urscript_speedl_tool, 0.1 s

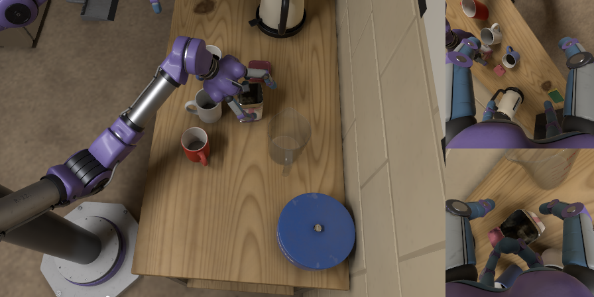R 32 988 599, 57 82 5, -82 57 -7, 34, tips 0 -80 179, 67 0 179, 0 -26 114, -69 0 179. L -203 772 830, 17 96 -23, -99 17 -1, 195, tips 0 110 179, 110 0 179, 0 -110 179, -110 0 179. Camera 1095, -4 92 40, 100 5 0

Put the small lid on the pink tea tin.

speedl(in_tool([-0.030, -0.116, -0.131, 0.00, -0.05, -0.07]), a=5) # right
rq_move(210) # right
set_thumb([0.000, 0.000, 0.000]) # right
set_index([0.000, 0.000, 0.000]) # right
set_middle([0.000, 0.000, 0.000]) # right
set_ring([0.000, 0.000, 0.000]) # right
speedl(in_tool([0.000, 0.000, 0.000, 0.00, 0.00, 0.00]), a=5) # left
rq_move(0) # left
set_thumb([0.000, 0.000, 0.000]) # left
set_index([0.000, 0.000, 0.000]) # left
set_middle([0.000, 0.000, 0.000]) # left
set_ring([0.000, 0.000, 0.000]) # left
